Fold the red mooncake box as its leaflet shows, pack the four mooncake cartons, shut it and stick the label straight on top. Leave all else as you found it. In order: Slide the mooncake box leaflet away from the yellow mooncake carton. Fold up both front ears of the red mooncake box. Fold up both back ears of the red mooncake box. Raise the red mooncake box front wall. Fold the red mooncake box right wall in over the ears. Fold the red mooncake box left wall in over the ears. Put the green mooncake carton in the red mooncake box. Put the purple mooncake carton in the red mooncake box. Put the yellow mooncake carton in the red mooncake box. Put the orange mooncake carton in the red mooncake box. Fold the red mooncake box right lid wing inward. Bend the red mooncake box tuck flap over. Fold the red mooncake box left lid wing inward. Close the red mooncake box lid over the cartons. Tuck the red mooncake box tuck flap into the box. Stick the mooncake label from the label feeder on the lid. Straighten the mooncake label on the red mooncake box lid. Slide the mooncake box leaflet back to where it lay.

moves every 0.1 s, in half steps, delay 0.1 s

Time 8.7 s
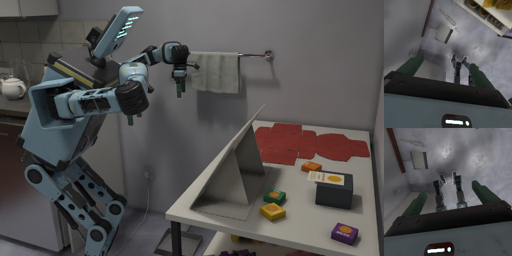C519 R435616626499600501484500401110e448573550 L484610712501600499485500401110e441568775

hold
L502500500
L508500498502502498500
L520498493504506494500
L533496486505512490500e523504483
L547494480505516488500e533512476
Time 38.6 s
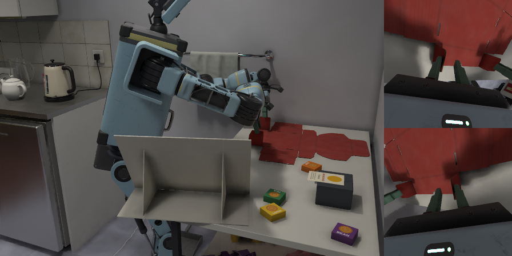C519 R574638649526591531469538413031e545587557 L592639696501592461470463412031e515600715

R498496496498498504510 L500496502502502502510
R496496494496498504500 L500494504504502502500
R496498490496498506536 L502496506506502502540
R492502482494500508500 L506502514508502500500
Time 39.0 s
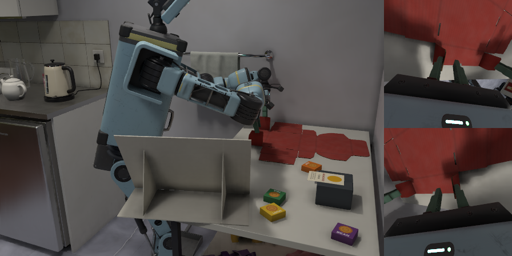C519 R574637648524592530469536412039e545586556 L592638696500593463470464412034e515599715

R490510472490500508517 L508508524510502500521
R486524466488498508500 L510524536514500500500
R484536462488498510500 L512536540516500498500
R486546468490500508500 L512544532514502498500
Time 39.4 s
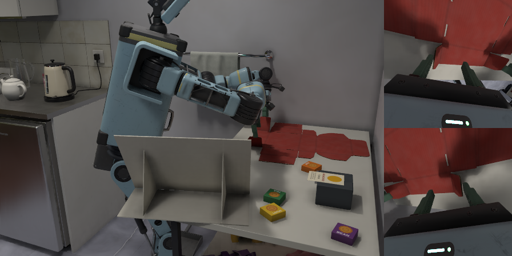C519 R572639643519595524468529410070e545586554 L593640701500595470469471409070e517596715

R492546476492500506500 L510544524510500500500
R494532486494500504500 L504532514506500500500
R498514492 L502516506
R498506498
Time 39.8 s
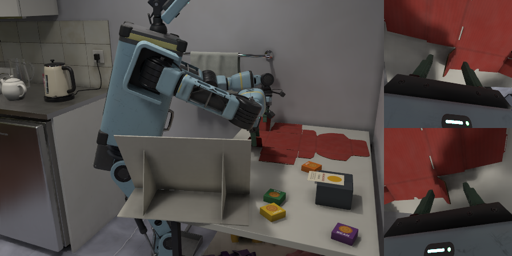C519 R570647637514597518467522408070e544589553 L595648706500597477468478408070e518595714

L500502500
hold
hold
R506494526504500496490e506494518 L488494478490498500486
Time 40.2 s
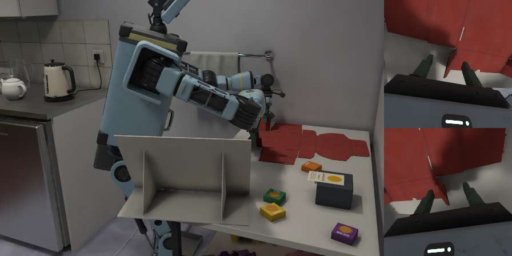C519 R570648637514597518467522408070e543589553 L596648707500597478468479408070e518595714

R514488550510500492478e506494532 L478488456480498500475
R517482560516502488500 L476486450474498502500
R520480560522502484482 L480482450472498502484
R520490554526502482500 L482494450470498504500
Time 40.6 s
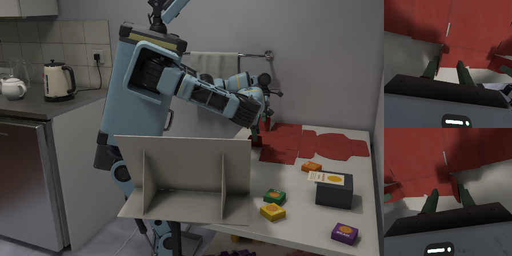C519 R573645647521594526468532411041e544589557 L592645698501593464470465411038e515599715

R518500552526502482494 L484506450470498504495
R516518548524504484500 L484522456474498502500
R516532546520504486500 L486534462480496502500
R510546536514504488500e484530520 L488546470484496500500
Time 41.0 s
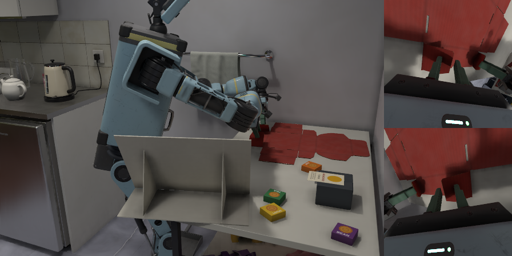C519 R577646658533585542471551419030e542594560 L588648688500584446472448419030e512605713

R506548524510504490500 L492546478488496498500
R502532512 L496530490
R500512502500500500505 L498514496500500500506
R496482490490500504500 L502486508510500498500
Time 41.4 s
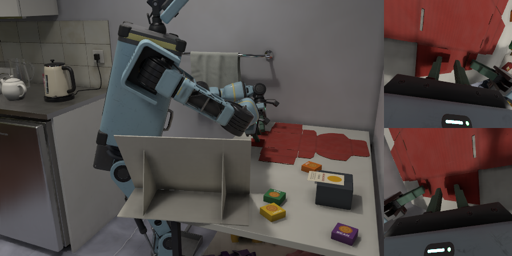C519 R578652662539580545472557423030e539599563 L587653685503580441473444422030e509608711

R490456470478502508506 L508458528520500494505
R486450458472502508500 L514450544526500490500
R482464458468500510500e522454506 L514464542530500486500
R484488460466500512500 L510490538532500486500
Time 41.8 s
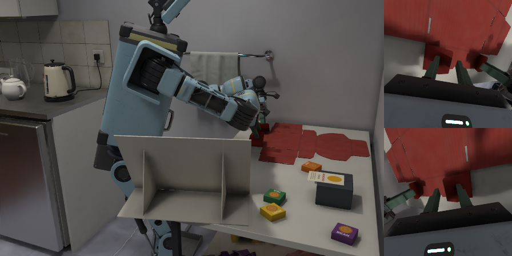C519 R575645656535588532470543415040e542594563 L589645691507588454470457415040e509608714

R490498468466502512490 L512502532532500488490
R494510472466502510500 L512512526530500488500
R496518478466500510487 L512520518530500486483
R498522480466500510500 L510524516532500486500
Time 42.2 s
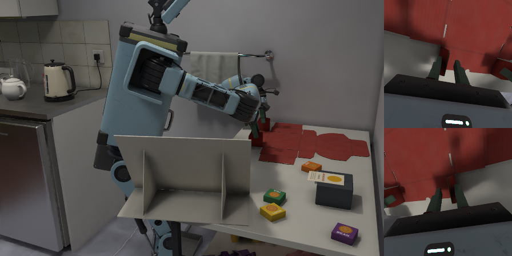C519 R574645650528596509467519407023e544588568 L591646698516596475467481407023e507608717

R498520482468500510500 L510522514530500486500
R498512488480500506500 L506514510518500492500
hold
hold
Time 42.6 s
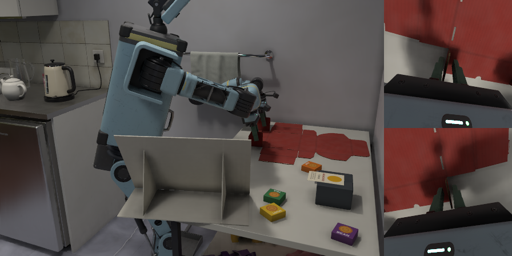C519 R573649647523597492467500406022e543587577 L593650700523597492467500406022e505610717

R500502500500500500478 L500500498500500500478
hold
hold
hold
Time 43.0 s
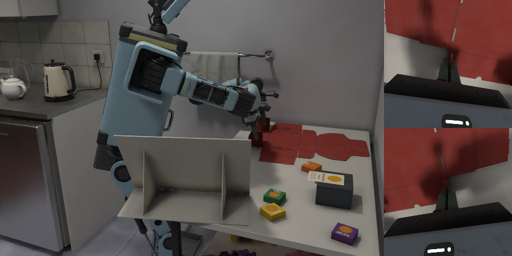C519 R573649647523597491467500406002e543586577 L593650700523597492467500406002e505610717

hold
hold
R486500484500494500500 L476500490500494500500
R472500468500488500500e508498454 L450500478500488500500
R462500456500484502500 L432502465500484500500
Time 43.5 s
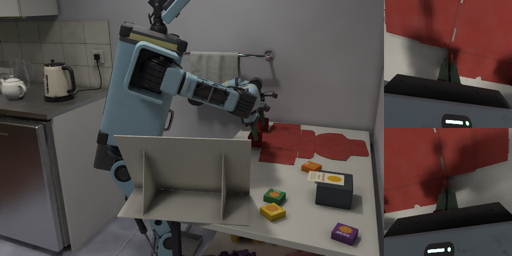C519 R571649645523597492469500405002e544587575 L590650698523597493470500405002e504611717

R456500450500482502500 L422502459500482500500
R452500446500480502500 L414502453500480500500
R450500444500478502500 L408502451500480500500
R450500442500476502500 L406502447500478500500
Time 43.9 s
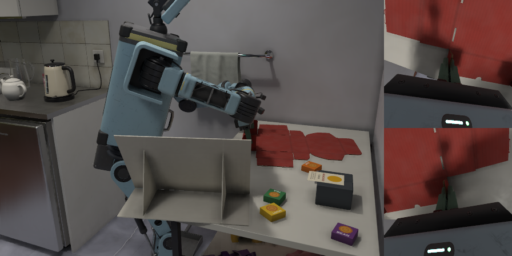C519 R562649634524597496482500402002e545587561 L573650689524597496484500401002e493620718

R452500444500476502500e497492436 L408502447500478500500
R454500448498478502500 L412502447500480500500
R458500452498480502500 L420500451500482500500
R464500460500482502500 L432500455500484500500
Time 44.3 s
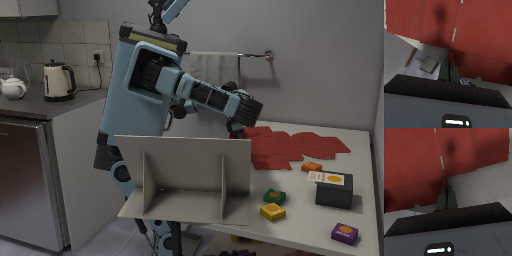C519 R552649622525597499498500400002e544586547 L554650678524597500500500400002e481628714

R472500468500486502523 L446500466500486500523
R484500482500492502500 L470502480
L490502492
hold
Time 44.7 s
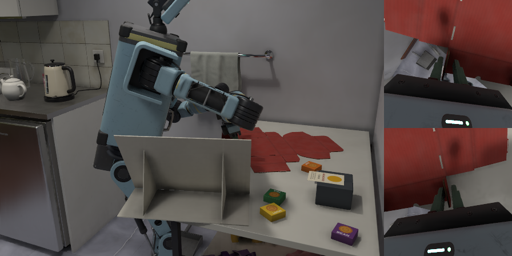C519 R547649616525597501507500400024e542586539 L544650672524597503508501400025e474632710

R502494500500500502514 L502494500498500500514
R506456500504500504500 L504456500494500502500e530486512
R514422500506500506511 L514420500492500504511e574450553
R542424496504500506500 L542422510496500506500e593432561
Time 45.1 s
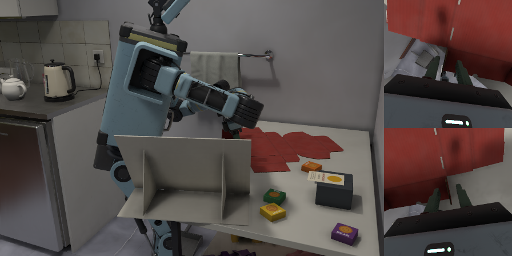C519 R548642616523597503507502400046e543584538 L545644672524597499508498400046e476631711

R572448493502500506505 L570448521498500508505e590432543
R592476489498500506500 L588476523500500508500e582432535
R602492485496500504505 L598490527504500504505e576424535
R604502485494500504500 L602498531504500504500e570422525
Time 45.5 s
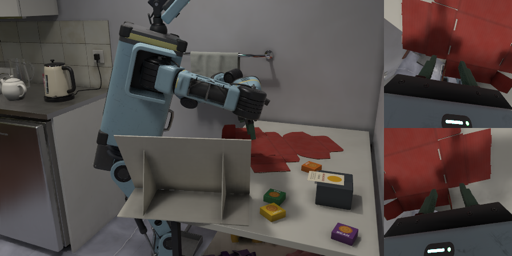C519 R564633614518598504507502400060e545576536 L560634676519598499508498400060e495616721

R604502485494500504505 L602500531504500504505e562436501
R602502487494500504500 L602500529504500502500e556452478
R602502485494500502505 L602500527504500502505e554456464
R598502485494500502500 L598500527504500502500e554454458
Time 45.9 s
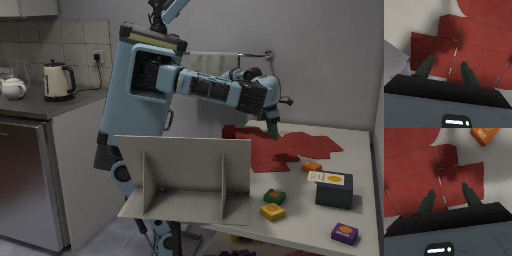C519 R586633612515599500507499400070e547573540 L582634682515599502508501400070e509602722

R586502487496500502500 L586500523504500502500
R558502492 L556502516
R528500496 L528500508
R508498500498500498500
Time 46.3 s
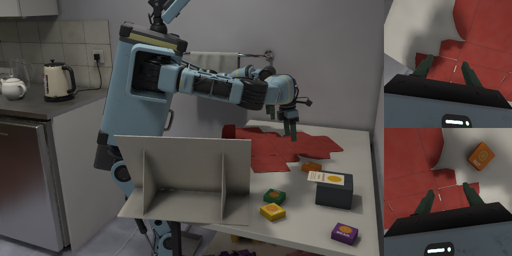C519 R602633609513599498507497400070e549572549 L597635687513599504508503400070e519593714

hold
hold
hold
R502548494508502508500 L504546506492502506500
